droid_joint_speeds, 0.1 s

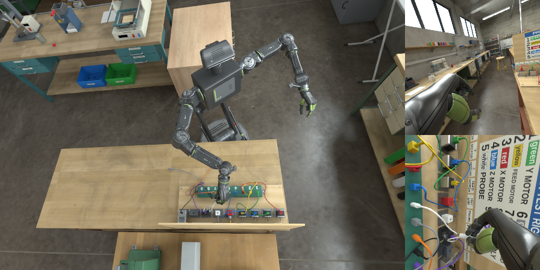R joints 106 41 -121 76 57 -70 29, 620 -415 192, -13 -68 -73, 99 -2 -16, 0, tips 14 37 124, 24 51 125, 6 53 125, -10 43 56, -22 42 51. L joints 69 93 -81 116 67 -9 46, 491 347 222, 43 -45 -78, -89 -6 -46, 20, tips 15 -22 124, 15 -72 125, 7 -44 74, -10 -40 66, -21 -39 59. Torso joints 469. Base. Camera 863 -439 1492, -44 12 -89, 52 84 -15

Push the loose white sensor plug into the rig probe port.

[-0.03, -0.07, -0.26, -0.22, -0.12, 0.46, 0.06, 1.00, 0.000, 0.000, 0.000, 0.000, 0.000, 0.000, 0.000, 0.000, 0.000, 0.000, 0.000, 0.000, 0.000, 0.000, 0.000, 0.01, 0.03, 0.08, -0.30, 2.57, -0.08, -2.65, 0.79, 0.000, 0.000, 0.000, 0.000, 0.000, 0.000, 0.000, 0.000, 0.000, 0.000, 0.000, 0.000, 0.000, 0.000, 0.000, 0.000, 0.000, 0.000, 0.00]
